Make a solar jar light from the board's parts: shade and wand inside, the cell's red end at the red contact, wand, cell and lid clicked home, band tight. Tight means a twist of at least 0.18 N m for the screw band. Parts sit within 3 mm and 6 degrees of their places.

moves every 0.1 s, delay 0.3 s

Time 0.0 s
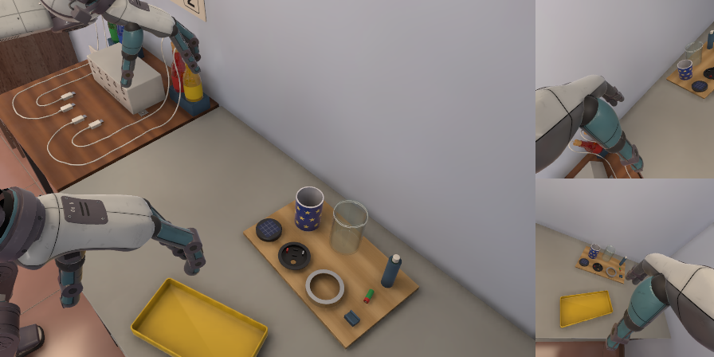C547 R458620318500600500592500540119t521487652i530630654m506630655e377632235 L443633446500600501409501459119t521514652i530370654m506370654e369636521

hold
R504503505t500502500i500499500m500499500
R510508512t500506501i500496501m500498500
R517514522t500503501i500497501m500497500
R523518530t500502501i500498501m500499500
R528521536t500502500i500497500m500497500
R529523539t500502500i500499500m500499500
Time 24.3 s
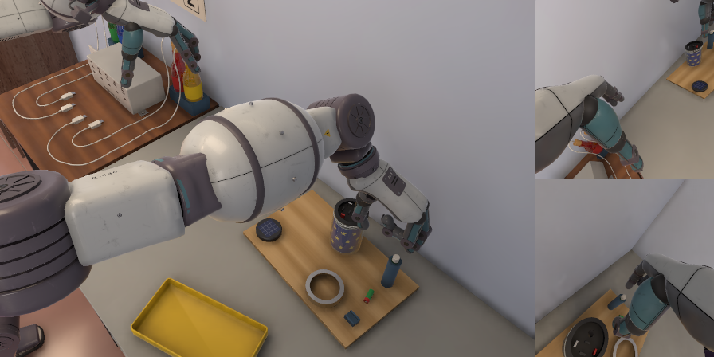C547 R553665366500600500585500447042t522516648i522602652m508555593e438593312 L443633446501600501409501459119t521514652i530370654m506370654e369636521

R506504490t500507498i501491499
R506503491t500509499
R505502491t500507500i501495500
R503502494t500503500i500496500
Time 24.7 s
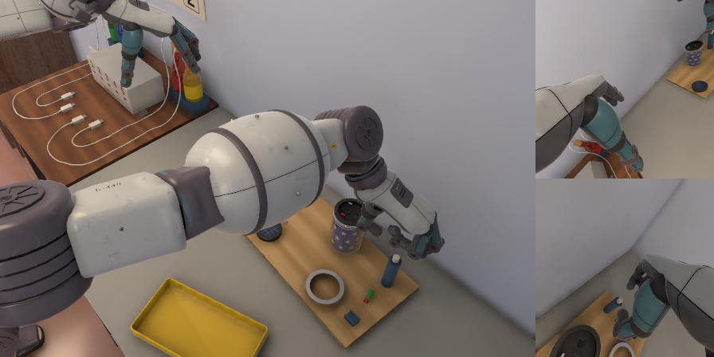C547 R556667362500600500585500447027t524525634i525589636m508555593e439595311 L443633446501600501409501459119t521514652i530370654m506370654e369636521

Ri500497500
Rt500501500
R500500501t500503500
Rt500501500i500499500
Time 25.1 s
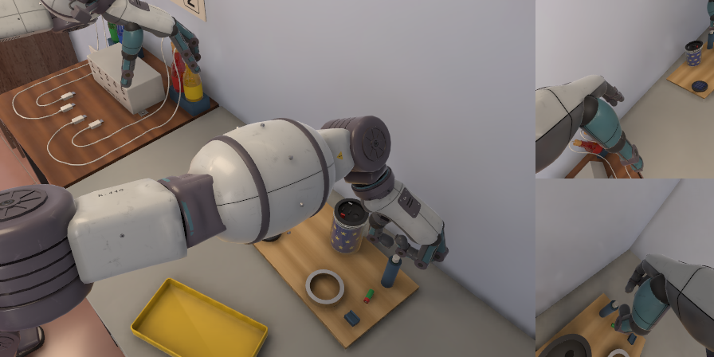C547 R558668358500600500585500447015t524533633i526582636m508555593e439596311 L443633446500600501409501459119t521514652i530370654m506370654e369636521

Rt500500499i500498499m500500498
R500503501t500502500i500499500m500499500
R500509503t500502499i500498499m500500499
R500516504t500503499i500498499m500500497
R501521504t500501500i500501500m500500501
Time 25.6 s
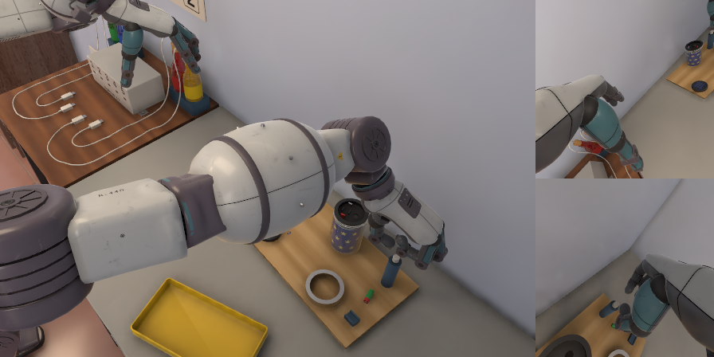C547 R558668358500600500585500447013t524534633i526580636m508555593e439596311 L443633446500600501409501459119t521514652i530370654m506370654e369636521

R501520502
R500515500
R500509500
hold
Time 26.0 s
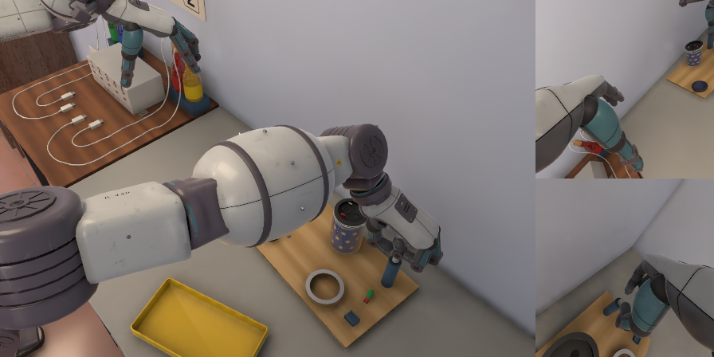C547 R558674360500600500585500447009t524537632i526578635m508554590e440599312 L443633446500600501409501459119t521514652i530370654m506370654e369636521

R500500500
Rt500501500i500498500
Rt500504500i500495500
hold
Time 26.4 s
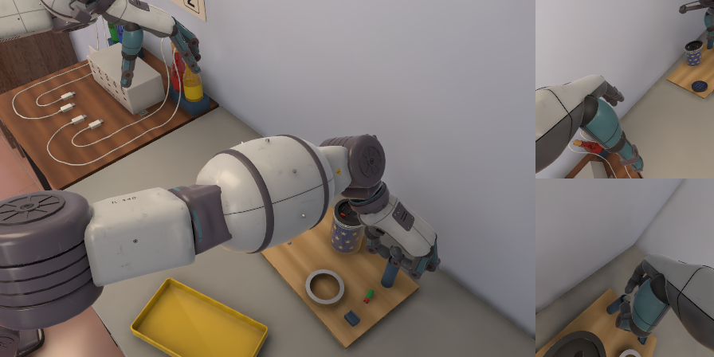C547 R558679360500600500585500447010t524537633i526580635m508554593e440601313 L443633446500600501409501459119t521514652i530370654m506370654e369636521

Rt500504500i501495500
Rt500498500i500498500
Rt500500499i500498499m500500499
Rt500501498i500497498m500500496
Rt501503499i501496498
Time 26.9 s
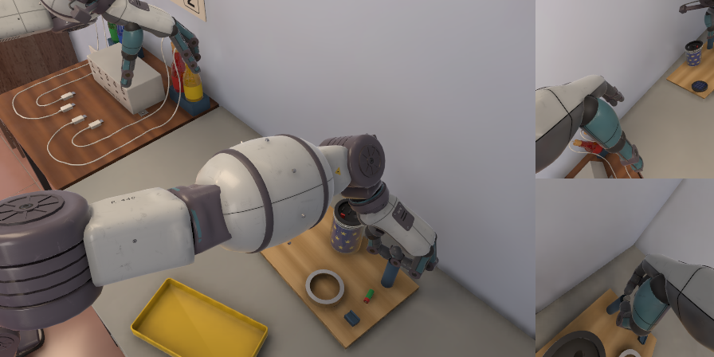C547 R558678360500600500585500447006t524539634i526576636m508554593e440600313 L443633446501600501409501459119t521514652i530370654m506370654e369636521

Ri500497499m500500496
Rt500502500m500500496
Rm500500496
R500500500t500501500i501497499m500500496
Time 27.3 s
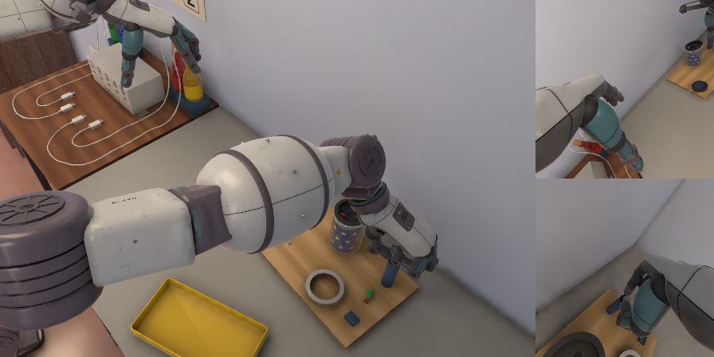C547 R559679360500600500585500447004t524540632i527575635m508554590e440600313 L443633446500600501409501459119t521514652i530370654m506370654e369636521

Rt500501500
Rt500501500i501496499m500501498
Rt500501500
hold
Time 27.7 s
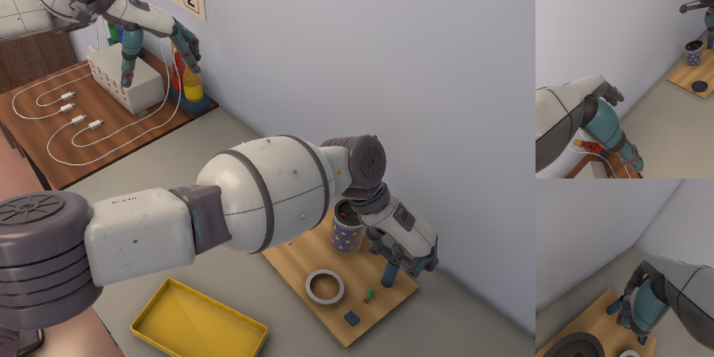C547 R559679360500600500585500447003t524541632i527574635m508554585e440601313 L443633446500600501409501459119t521514652i530370654m506370654e369636521

hold
R499499501
R498497502
hold
Rt500502499i500496498
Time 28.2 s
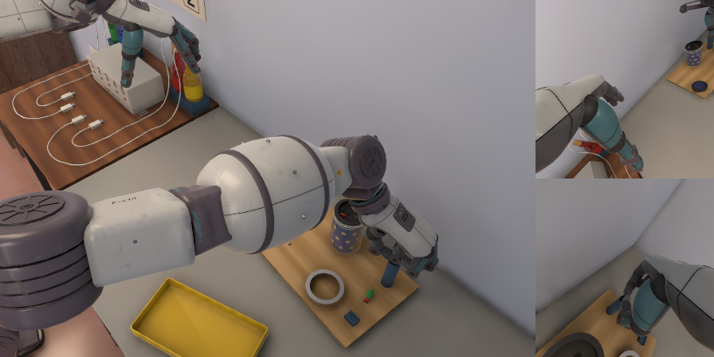C547 R559679360500600500585500447003t524541633i527574636m508555583e440601313 L443633446500600501409501459119t521514652i530370654m506370654e369636521

hold
Ri500498499
hold
Rt500502500
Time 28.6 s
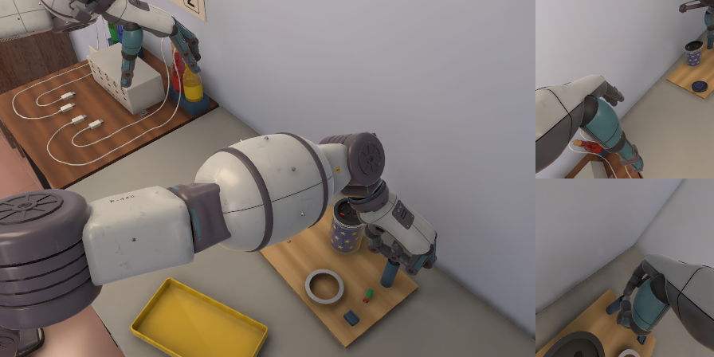C547 R558678360500600500585500447002t524542633i527572635m508555583e440600313 L443633446500600500409501459119t521514652i530370654m506370654e369636521

hold
hold
R500491500i500497499
R500480500
R500469500
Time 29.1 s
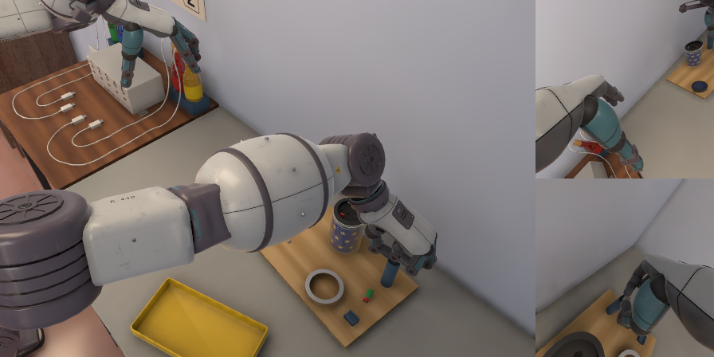C547 R558678360500600500585500447001t524542633i527572635m508555583e440600312 L443633446500600501409501459119t521514652i530370654m506370654e369636521

R499465500
R500463500
R500464501
R497465504
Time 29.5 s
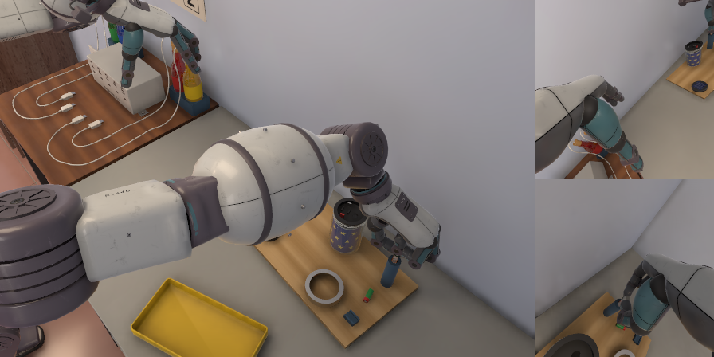C547 R558671360500600500585500447001t524542633i527571635m508555583e439597312 L443633446500600501409501459119t521514652i530370654m506370654e369636521

R493467510
R485476520t500503499
R478487531
R474500537e498493504
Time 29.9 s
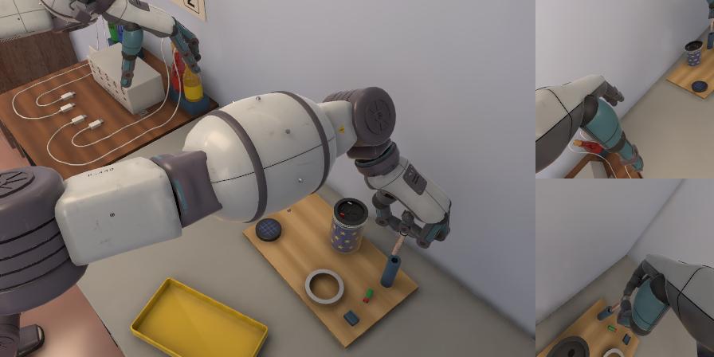C547 R558655361500600500585500447001t524542633i527571635m508555583e438590312 L443633446500600501409501459119t521514652i530370654m506370654e369636521

R474508538e501497507
R478512530e502501506
R485509521
R492505510
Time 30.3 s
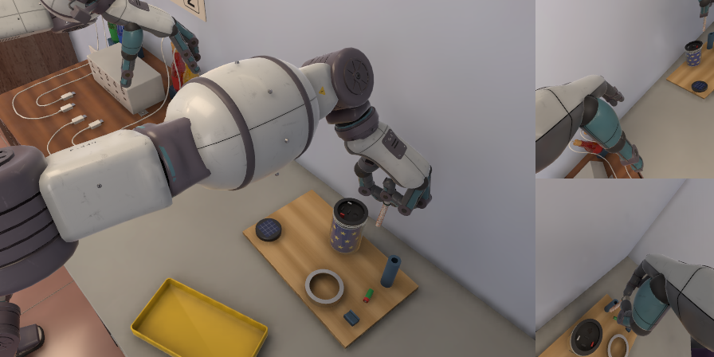C547 R549649372501600500585500447001t524542633i527571635m508555583e436585313 L443633446500600501409501459119t521514652i530370654m506370654e369636521

hold
hold
R500500500
hold
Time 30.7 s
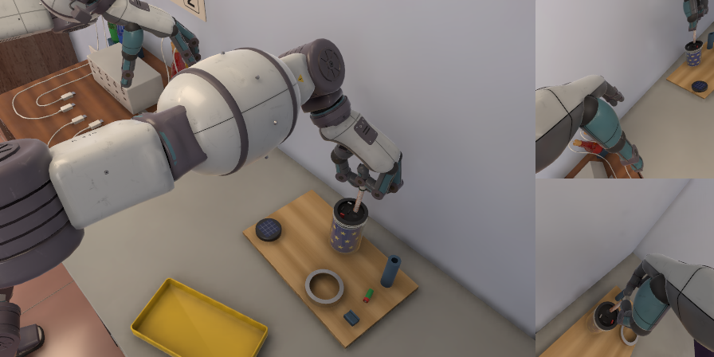C547 R542652382500600500585500447001t524542633i527571635m508555583e437585315 L443633446500600500409501459119t521514652i530370654m506370654e369636521

R500502501499499499500
R500504501498499498500
R499505501498500498500
R500505501498500498500
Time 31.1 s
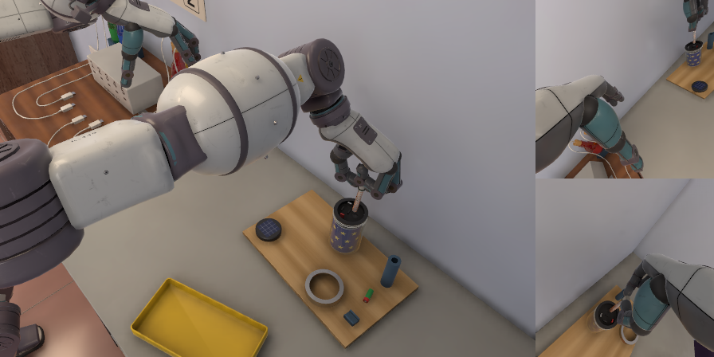C547 R542652382500600500585500447001t524542633i527571635m508555583e437585315 L443633446500600501409501459119t521514652i530370654m506370654e369636521

R500505501499500498500
R500505501
R500505500
R500504500
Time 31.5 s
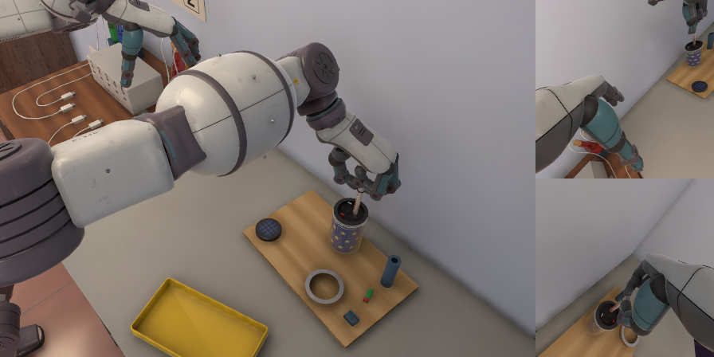C547 R542654382503600497585496448001t524542633i527571635m508555583e437585316 L443633446500600501409501459119t521514652i530370654m506370654e369636521

R500504500
R500504500
hold
R500501500
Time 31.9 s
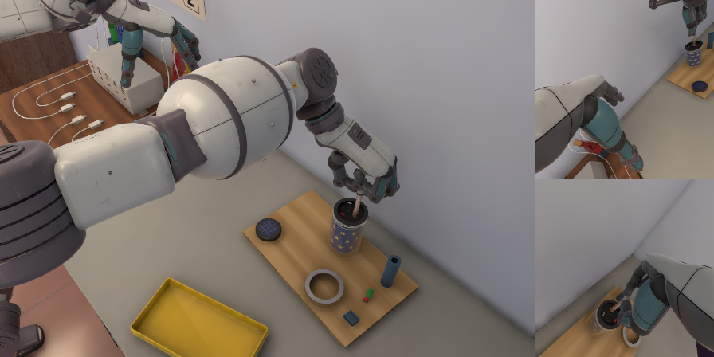C547 R542656382504600497585495448001t524542633i527571635m508555583e437586316 L443633446500600501409501459119t521514652i530370654m506370654e369636521

hold
hold
R499507500499500499500t501505498i501496498m500500499
R499515500t501506498i501495498m500500497
R500524500500501500500
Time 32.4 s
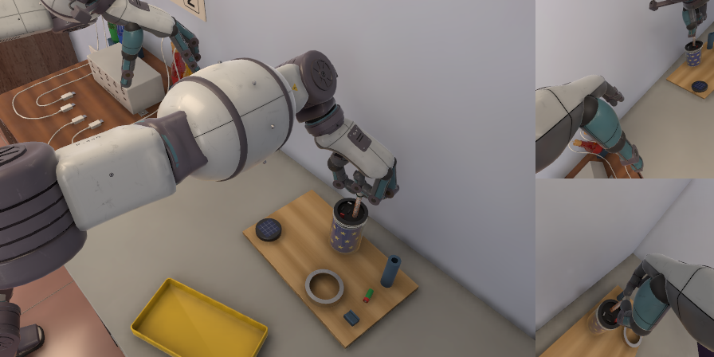C547 R542657382504600497585495448001t524542633i527571635m508555583e437586316 L443633446500600501409501459119t521514652i530370654m506370654e369636521

R500528499500501500500m500500497
R500526499
R500518500t501504498i501496498
R499509500t500501499i500498499m500500501
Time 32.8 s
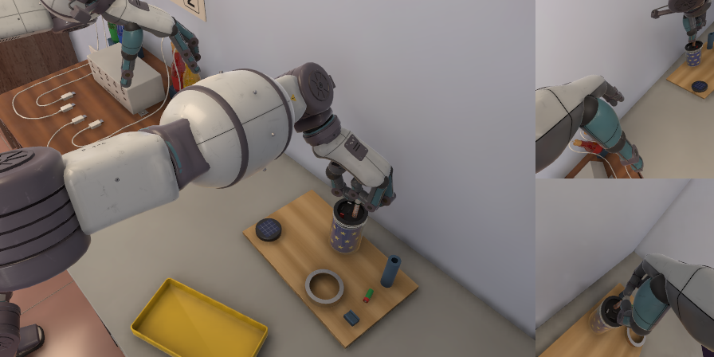C547 R542665382504600497585494447000t524543633i527572636m509555581e438588316 L443633446501600501409501459119t521514652i530370654m506370654e369636521

R499503500t500499500i500501500
hold
Rt500499500i500502500
Rt500498500
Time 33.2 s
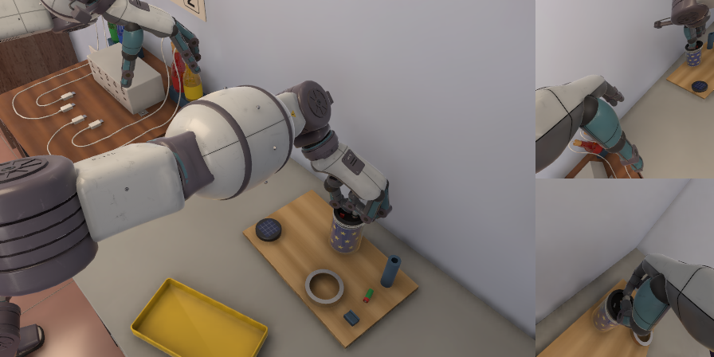C547 R542671382505600496585494447001t524542633i527572636m509555580e439591317 L443633446500600501409501459119t521514652i530370654m506370654e369636521

Ri500502500
Rm500500502
Rt500501500m500499507
R500498500m500499509
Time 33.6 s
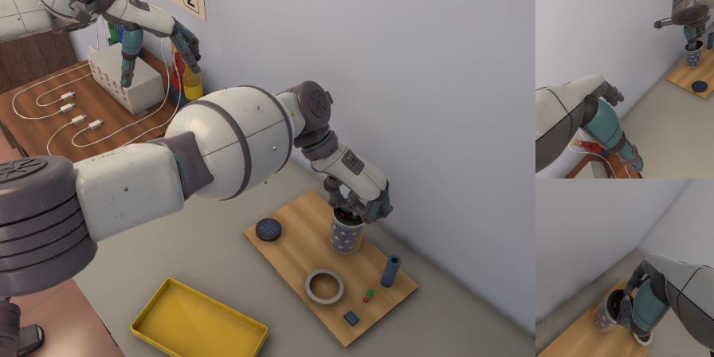C547 R542671382505600496585494447003t524541633i527573636m509555580e439591317 L443633446500600501409501459119t521514652i530370654m506370654e369636521

R500495499m500499508
R500494499m500500505
R500496500m500500503
R500498500
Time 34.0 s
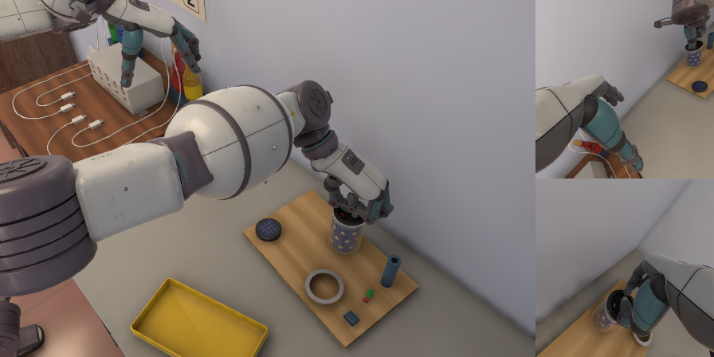C547 R542671382505600496585494447003t524541633i527575636m509554588e439591317 L443633446500600501409501459119t521514652i530370654m506370654e369636521

Rm500500501
Rt500501500i500498499m500500501
Rt500505500i500494499
Ri500495500
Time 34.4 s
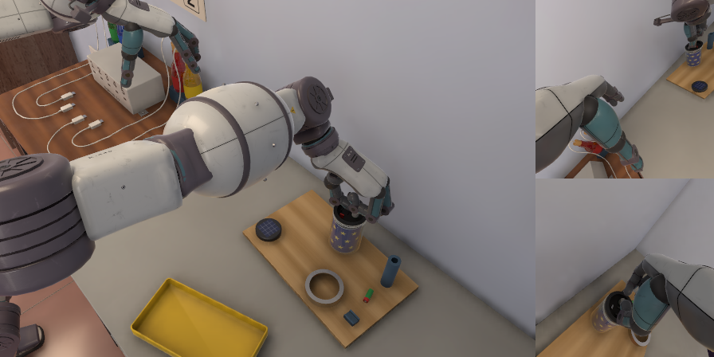C547 R542669382505600496585494447003t524541633i527575636m508554592e439590316 L443633446500600501409501459119t521514652i530370654m506370654e369636521

Ri500495500
Rt500503500i501495500
Rt500503500
Rt500503500
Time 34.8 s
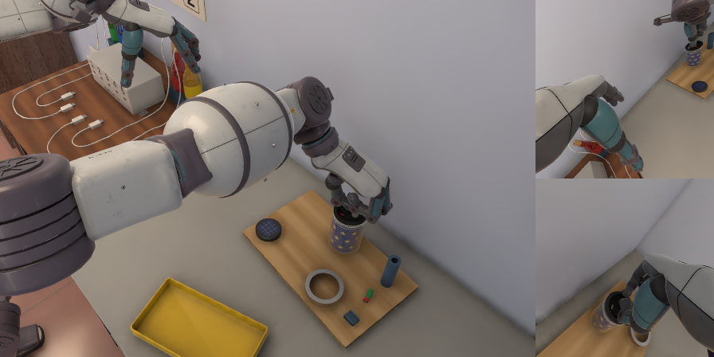C547 R542669382505600496585494447000t524546633i527570635m509554593e439590316 L443633446500600501409501459119t521514652i530370654m506370654e369636521

R500502500t500504500
R500505500t500500499
R500506500t500502498i500496498m500500498
R500506500t501504497i501494497m500499496
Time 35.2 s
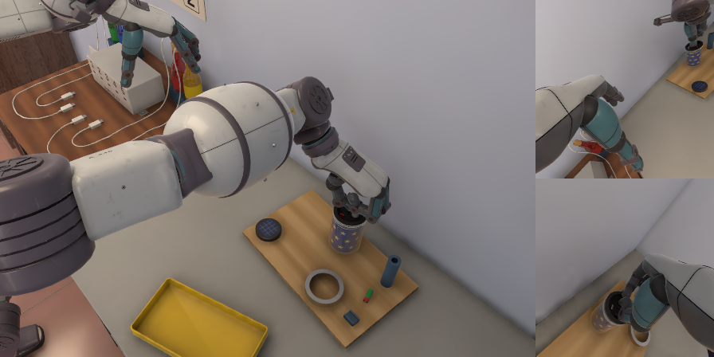C547 R542669382505600496585494447000t524548633i528566635m509554593e439590316 L443633446500600501409501459119t521514652i530370654m506370654e369636521

R500507500t501505498
R500508500m500500496
R500508500m500500496
R500507500m500500496
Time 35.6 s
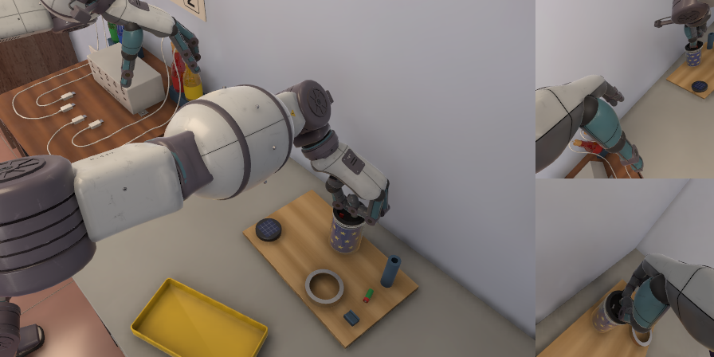C547 R542671382505600496585494447000t524549632i528564634m509553590e439591316 L443633446501600501409501459119t521514652i530370654m506370654e369636521

R500503500m500500496
R500499500m500500496
R500498500m500500496
hold
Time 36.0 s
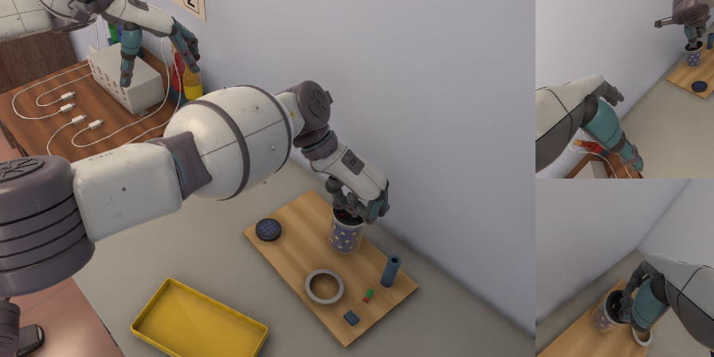C547 R542671382505600497585494447000t524549632i528564634m509553585e439591316 L443633446501600501409501459119t521514652i530370654m506370654e369636521

Rm500501498
Rm500501498
R500499500t500503499i500497499m500501498
R501495497t501504498i501496498m500502498
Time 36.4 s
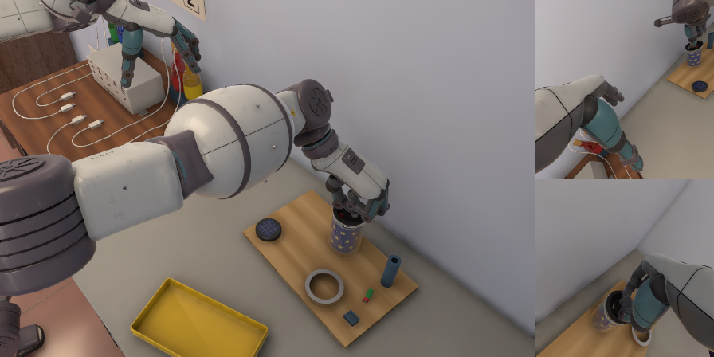C547 R542670382505600496585494447000t524549633i528564635m509553581e439590316 L443633446500600501409501459119t521514652i530370654m506370654e369636521

R502491492m500501499
R503494478501500501500t501503499i500498499m500500503
R504501464t500501500i499502500m500499507
R506508455501500501500t500496501i499507501m500499512e493509469
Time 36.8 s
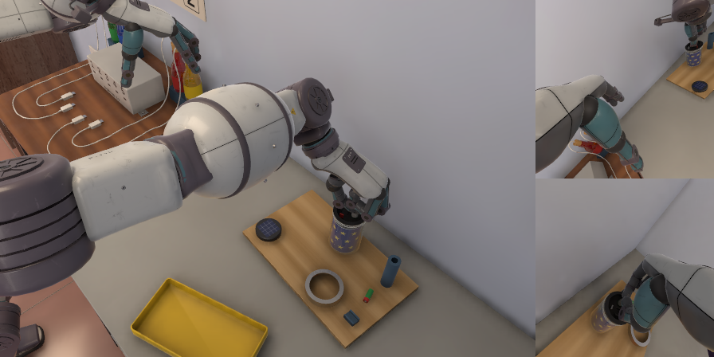C547 R542669381505600496585494447000t524549633i528564635m509555578e439590316 L443633446500600500409501459119t521514652i530370654m506370654e369636521

R507513453501500501500t500499500i499504500m500500511
R506520455502500502500t500496500i499505500
R505525460t500499500i500501500
R504531469501500501500t500495500i499504500m500500501
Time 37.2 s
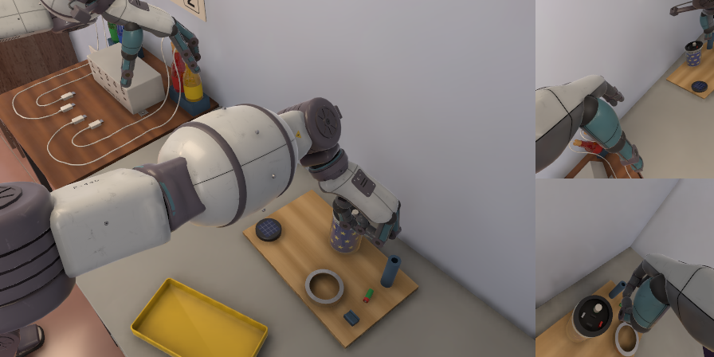C547 R544670366503600497585496447000t524548633i528569635m509554588e436591307 L443633446501600500409501459119t521514652i530370654m506370654e369636521

R503535479501500501500t500498500i500502500
R502530489t500495500i499505500
R501522496
R500510499500500500500
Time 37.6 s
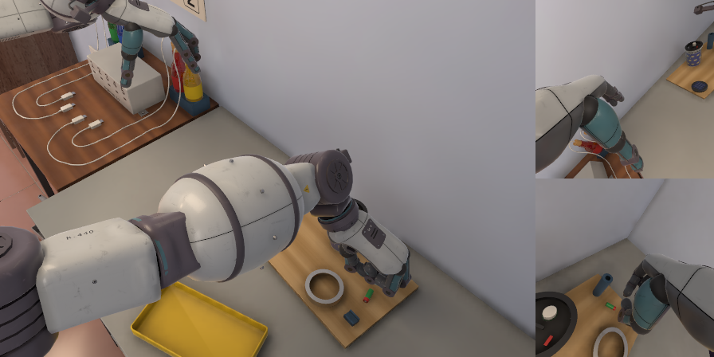C547 R546681351501600499585499447000t524544633i527572635m509555593e434597297 L443633446501600501409501459119t521514652i530370654m506370654e369636521

hold
R500500500
hold
hold
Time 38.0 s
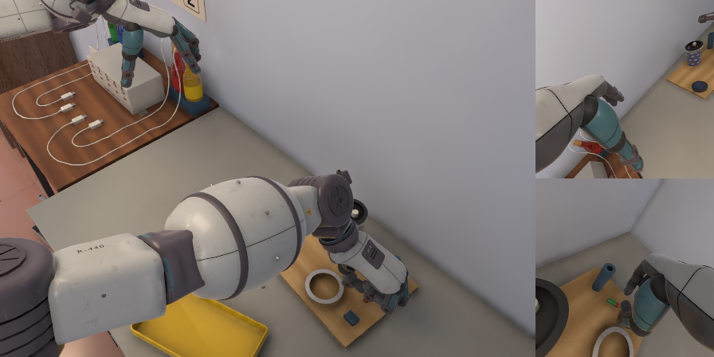C547 R547689349500600500585500447004t524541633i526576635m509554593e435601297 L443633446500600501409501459119t521514652i530370654m506370654e369636521

hold
R500501501
R501502503
R502503504
R502504504
R502504504
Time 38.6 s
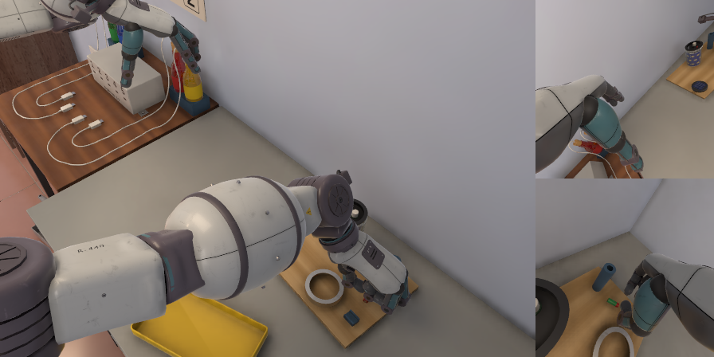C547 R547690349500600500585500447005t524541633i526576635m509554593e435601297 L443633446500600501409501459119t521514652i530370654m506370654e369636521

R502503504501501500500
R502503503
R501505502500500500500
R501506502
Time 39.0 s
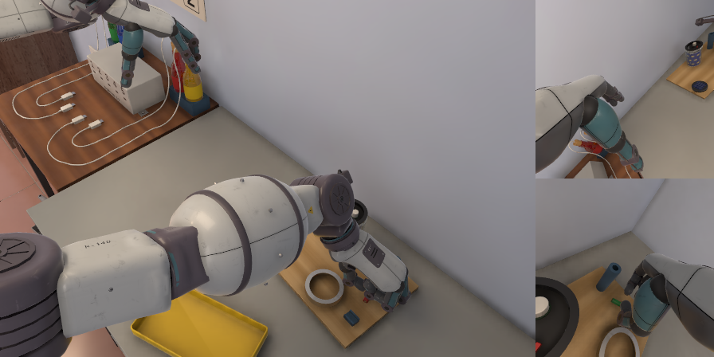C547 R548691351500600500585500447005t524541633i526576635m509554593e436601299 L443633446500600501409501459119t521514652i530370654m506370654e369636521

R501506502
R501506502
R500506502
R500505502
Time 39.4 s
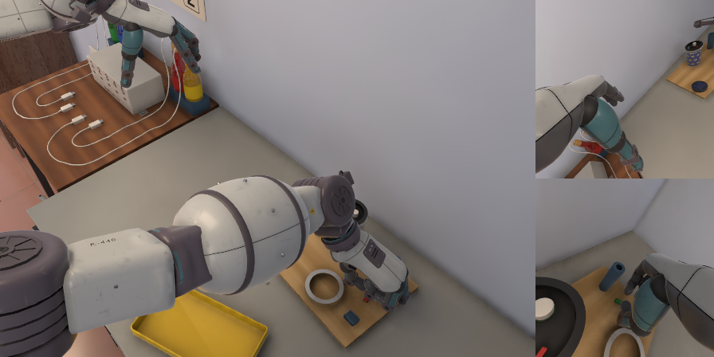C547 R548693352500600500585500447005t524541633i526576635m509554593e437602301 L443633446500600501409501459119t521514652i530370654m506370654e369636521

R501505501
R501505501
R501506501
R500505500
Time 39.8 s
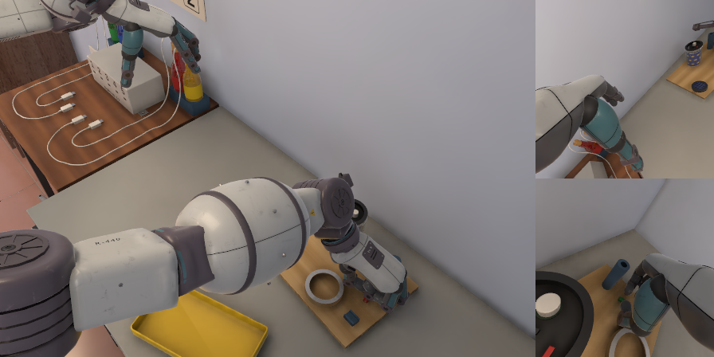C547 R548696353500600500585500447005t524541633i526576635m509554593e437603302 L443633446500600501409501459119t521514652i530370654m506370654e369636521

R500504500
R500503500
R500504500
R500504500
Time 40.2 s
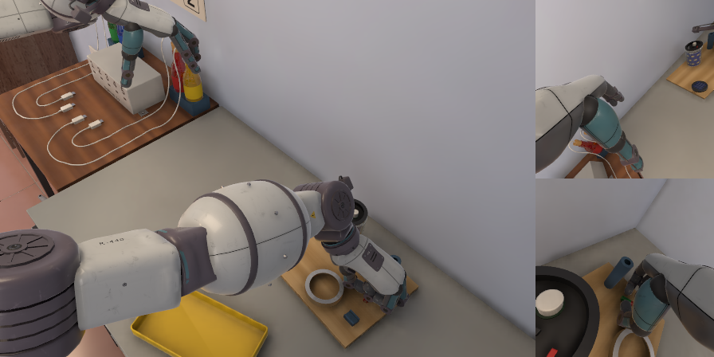C547 R549698353500600500585500447005t524541633i526576635m509554593e438604303 L443633446500600501409501459119t521514652i530370654m506370654e369636521

R500500500
hold
hold
hold
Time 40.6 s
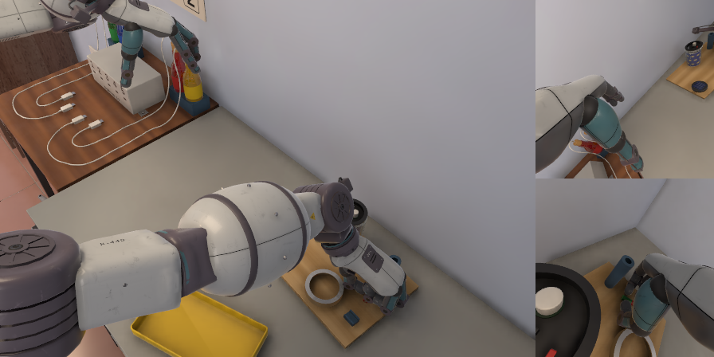C547 R549698353500600500585500447004t524541633i527576635m509554593e438605303 L443633446501600501409501459119t521514652i530370654m506370654e369636521

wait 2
R500500500
Rt500503500i500499500
Rt500506500i500495500
hold
Rt500504500i500495500
Rt500498500i500495500
R500500499t500499500i500499500
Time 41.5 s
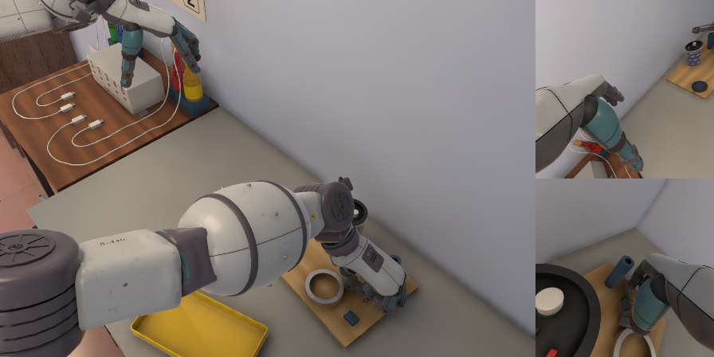C547 R549698353500600500585500447002t524543633i527575635m509554593e438605303 L443633446500600501409501459119t521514652i530370654m506370654e369636521

Rt501501498i501498498m500500497
Rt501503498m500499496
Rt501504499i501497499
Rm500500496
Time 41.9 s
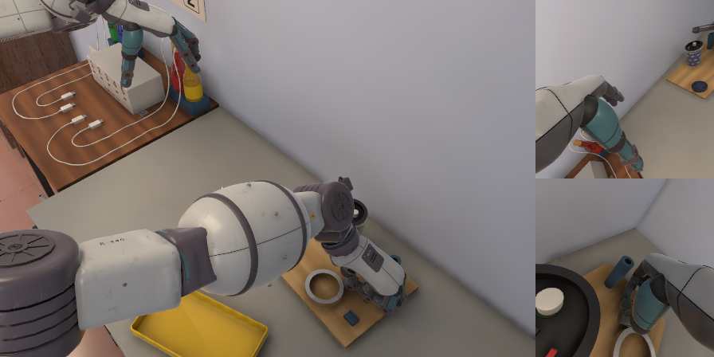C547 R549698353500600500585500447000t524544633i527570636m509554593e438605303 L443633446500600501409501459119t521514652i530370654m506370654e369636521

Rm500500496
Rt500503499m500500496
Rm500500496
R500499500m500500496
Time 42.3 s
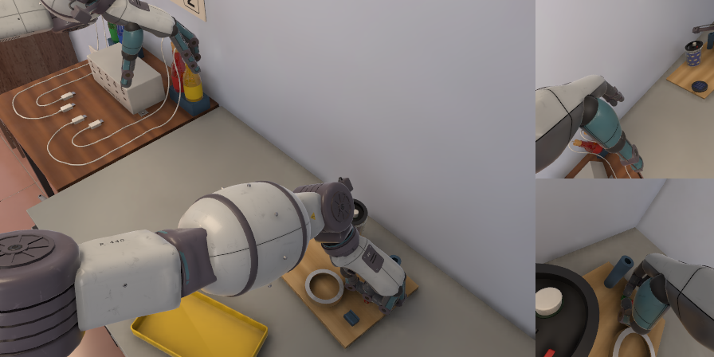C547 R549698353500600500585500447000t525546633i528570635m509554588e438605303 L443633446500600501409501459119t521514652i530370654m506370654e369636521

R500491500m500501497
R500480500501501498500
R499465500501501497500
R499455501501501496500
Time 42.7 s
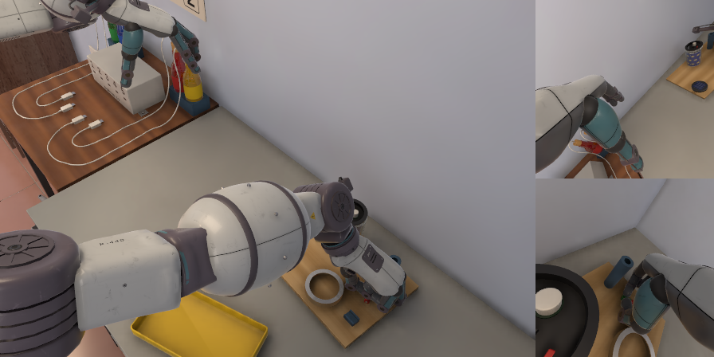C547 R549698353500600500585500447000t524546633i528570636m509554583e438604303 L443633446500600501409501459119t521514652i530370654m506370654e369636521

R498449505502501496500m500500501
R496450511502501496500
R493457523502501496500
R489466534501502497500e500486509
